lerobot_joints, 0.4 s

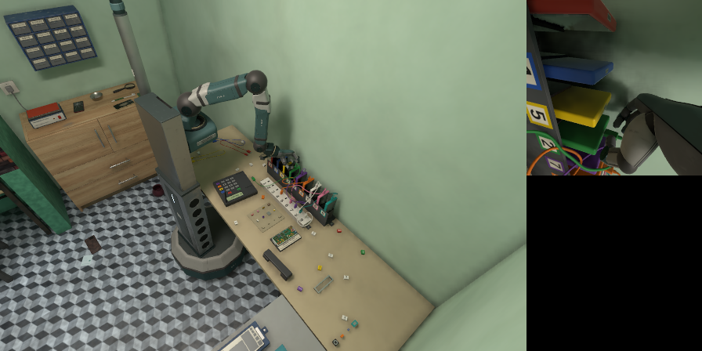R joints 48 62 121 -68 -62, 402 -412 175, 1 -80 -60, 99 -5 9, 9, tips 18 30 107, 18 64 108, 6 44 72. Torso joints 806. Base. Camera -488 -1052 1249, 49 49 -73, 72 -70 1
{"j1.pos": 47.9, "j2.pos": 61.6, "j3.pos": 121.3, "j4.pos": -67.7, "j5.pos": -61.6, "grip.pos": 9, "thumb_x.pos": 17.7, "thumb_y.pos": 30.0, "thumb_z.pos": 106.8, "index_x.pos": 17.8, "index_y.pos": 63.7, "index_z.pos": 107.8, "middle_x.pos": 6.3, "middle_y.pos": 44.0, "middle_z.pos": 72.1, "t1.pos": 806.2, "forward.pos": 0.0, "left.pos": 0.0, "turn_left.pos": 0.0}

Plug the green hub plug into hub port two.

{"j1.pos": 47.3, "j2.pos": 58.5, "j3.pos": 124.8, "j4.pos": -68.2, "j5.pos": -61.6, "grip.pos": 9, "thumb_x.pos": 17.6, "thumb_y.pos": 30.0, "thumb_z.pos": 106.8, "index_x.pos": 17.3, "index_y.pos": 63.2, "index_z.pos": 107.7, "middle_x.pos": 6.3, "middle_y.pos": 44.0, "middle_z.pos": 73.4, "t1.pos": 806.2, "forward.pos": 0.0, "left.pos": 0.0, "turn_left.pos": 0.0}
